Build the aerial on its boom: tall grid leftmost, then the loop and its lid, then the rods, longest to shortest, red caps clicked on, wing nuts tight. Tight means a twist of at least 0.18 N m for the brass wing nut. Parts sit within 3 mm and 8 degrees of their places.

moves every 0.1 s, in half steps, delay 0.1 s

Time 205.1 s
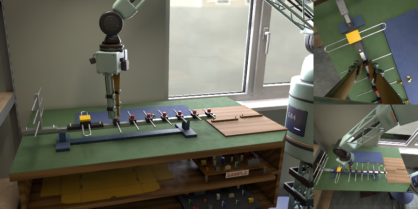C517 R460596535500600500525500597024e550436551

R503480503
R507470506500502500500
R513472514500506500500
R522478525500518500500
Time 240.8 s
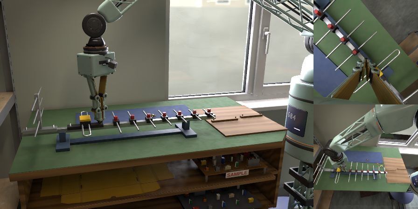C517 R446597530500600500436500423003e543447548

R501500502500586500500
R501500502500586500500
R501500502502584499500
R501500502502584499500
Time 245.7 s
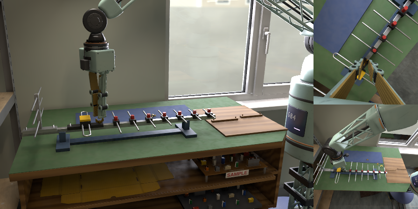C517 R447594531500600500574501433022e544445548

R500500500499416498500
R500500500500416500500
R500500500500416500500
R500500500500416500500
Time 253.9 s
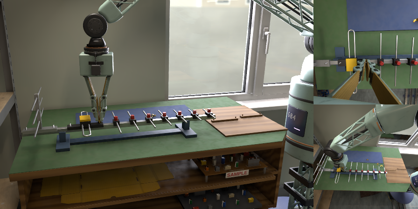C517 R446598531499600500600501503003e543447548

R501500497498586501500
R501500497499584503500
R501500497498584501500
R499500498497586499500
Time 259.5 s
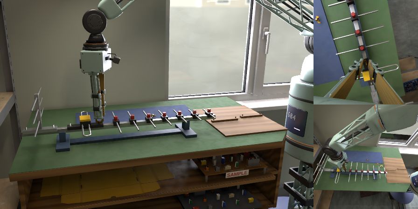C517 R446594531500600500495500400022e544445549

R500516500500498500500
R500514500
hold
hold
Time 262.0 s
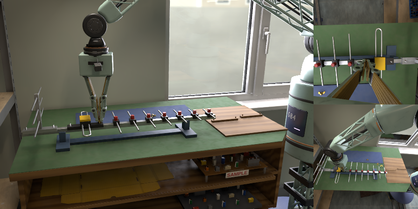C517 R446598530500600500400500498003e543447548

R501500502499584498500
R501500502500586500500
R503500501500586500500
R503500501500584500500
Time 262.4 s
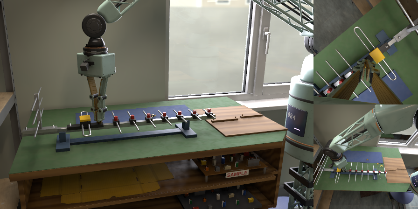C517 R446598530500600500418500557003e543447548

R503500501499584498500
R503500503500584500500
R503500503500584500500
R503500501500586500500
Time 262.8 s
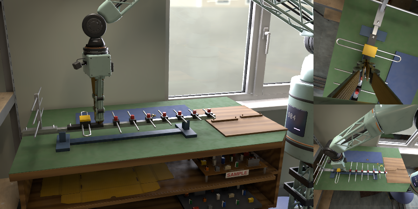C517 R446598530500600501467499594003e543447548

R503500501498586501500
R503500501500584500500
R503500501500584500500
R504500500500586500500
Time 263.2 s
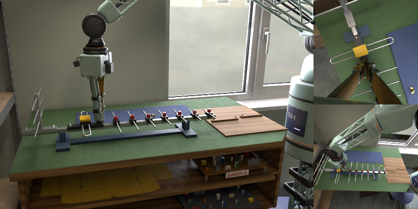C517 R446598531500600500529500596003e543447548

R504500500500586500500
R504500498500584500500
R502500499500584500500
R502500499500584500500
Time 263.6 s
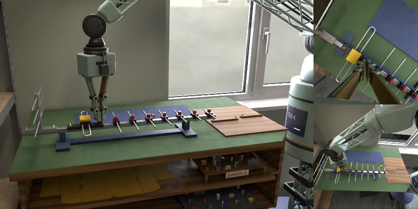C517 R446598531500600500575500567003e543447548

R502500499500584500500
R502500499500584500500
R502500499500586500500
R502500499500586500500
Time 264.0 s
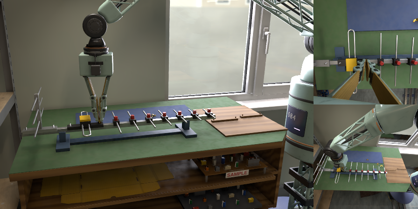C517 R446598531500600500599500511003e543447548

R502500499499584498500
R502500499500584500500
R502500499500586500500
R502500499500586500500
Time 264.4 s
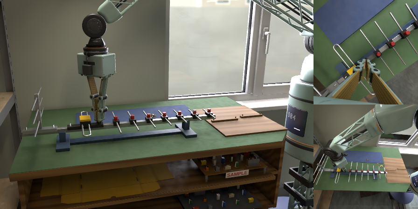C517 R446598531500600501582500443003e543447548

R500500500498584501500
R500500500498578501500
R500500500500550500500
hold
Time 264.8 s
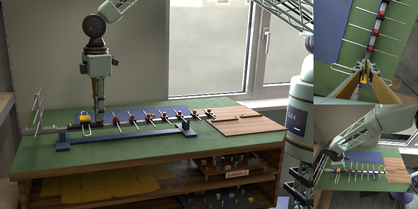C517 R446598531500600500537500407003e543447548

R500500500500502500500
hold
R500500500500500500516
hold
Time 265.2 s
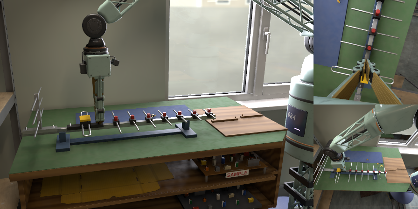C517 R446598531500600500535500406003e543447548

hold
hold
hold
R500490500
R500480500500494500500
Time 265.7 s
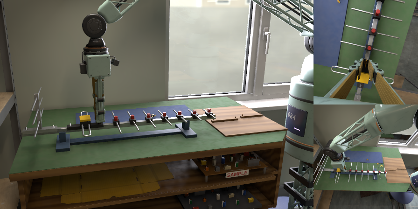C517 R446598531500600500535500406022e543447548

R500480500500466500500
R500488500500436500500
R500496500500420500500
R500498500500418500500
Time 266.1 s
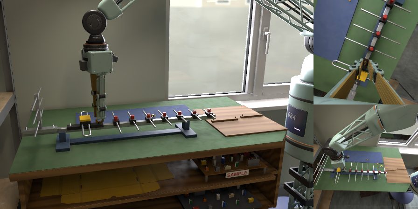C517 R446595531500600500556500417022e544445548

R500500500500416500500
R500502500500416500500
R500500500500418500500
R500500500500418500500
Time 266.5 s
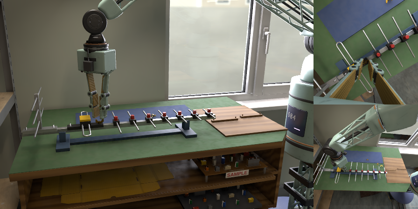C517 R447594531500600500594500465022e544445549

R500500500500418500500
R500500500500418500500
R500500500500418500500
R500500500500418500500
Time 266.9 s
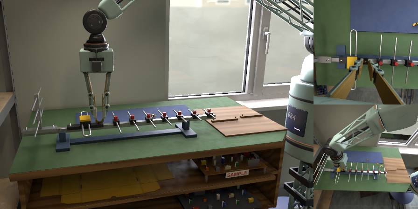C517 R447594531500600500599500517022e544445549

R500500500500418500500
R499502498500418500500
R500502500502416499500
R500500500502416499500
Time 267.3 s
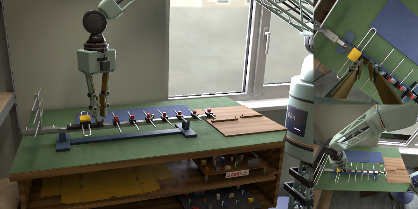C517 R446594531500600500571500570022e544445549

R500500500500418500500
R500500500500418500500
R500502500500426500500
R500506500500454500500
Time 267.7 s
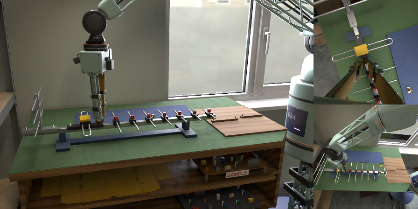C517 R447595531500600500510500599022e544445549

R500514500
R500516500
R500514500
R500506500
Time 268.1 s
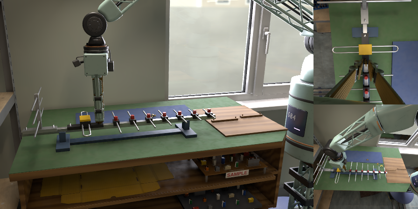C517 R447597531500600500489500599022e543447548

hold
hold
R500500500500500500478
hold
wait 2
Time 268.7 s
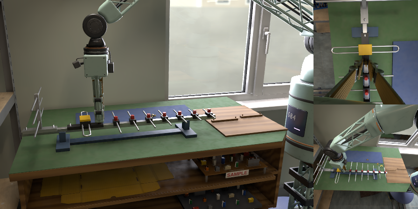C517 R446598531500600500490500599021e543447548

hold
hold
hold
R500500500500520500500
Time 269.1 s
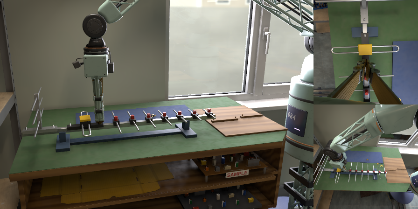C517 R446598531500600500490500599003e543447548

R500500500500554500500
R500500500500576500500
R500500500500582500500
R500500500500582500500
